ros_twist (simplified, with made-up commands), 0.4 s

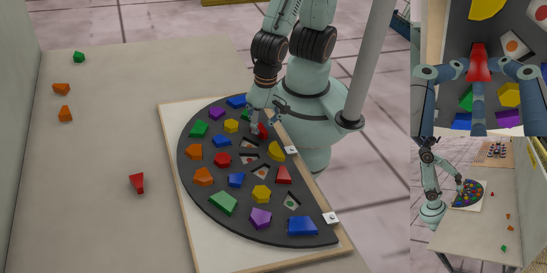R 223 203 51, -1 6 -100, 98 -21 -2, 27, tips 0 -21 146, 19 11 146, -19 11 146. Base. Camera 583 918 742, -19 -70 -69, -97 24 2

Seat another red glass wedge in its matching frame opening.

twist: {linear: {x: -0.001, y: -0.002, z: -0.012}, angular: {x: 0.00, y: 0.00, z: 0.00}}
gripper: {position: 0.012}
thumb: {thumb_x: 0.000, thumb_y: -0.006, thumb_z: 0.002}
index: {index_x: 0.006, index_y: 0.005, index_z: 0.003}
middle: {middle_x: -0.007, middle_y: 0.003, middle_z: 0.004}
cmd_vel: {linear: {x: 0.000, y: 0.000}, angular: {z: 0.000}}
